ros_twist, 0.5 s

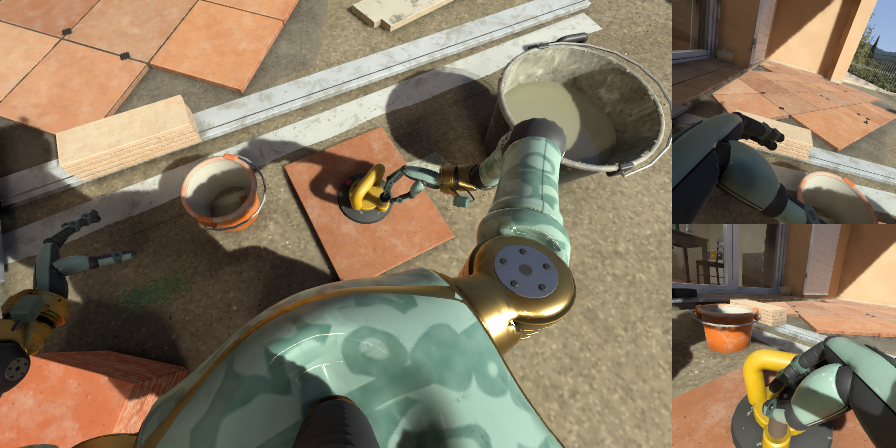R 324 -277 114, -3 70 -71, 93 28 23, 8, tips 13 29 104, 18 49 105, 3 49 106. L 397 229 292, 36 -79 -49, -91 -40 -2, 81, tips 13 10 103, 18 -89 104, 3 -89 105. Camera 103 -25 738, 32 -16 -93, -44 -90 0

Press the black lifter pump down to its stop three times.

right_twist: {linear: {x: -0.001, y: 0.002, z: -0.075}, angular: {x: 0.00, y: 0.00, z: 0.00}}
right_gripper: {position: 0.008}
right_thumb: {thumb_x: 0.000, thumb_y: 0.000, thumb_z: 0.000}
right_index: {index_x: 0.000, index_y: 0.000, index_z: 0.000}
right_middle: {middle_x: 0.000, middle_y: 0.000, middle_z: 0.000}
left_twist: {linear: {x: -0.001, y: 0.001, z: 0.001}, angular: {x: 0.00, y: 0.00, z: 0.00}}
left_gripper: {position: 0.081}
left_thumb: {thumb_x: 0.000, thumb_y: 0.000, thumb_z: 0.000}
left_index: {index_x: 0.000, index_y: 0.000, index_z: 0.000}
left_middle: {middle_x: 0.000, middle_y: 0.000, middle_z: 0.000}
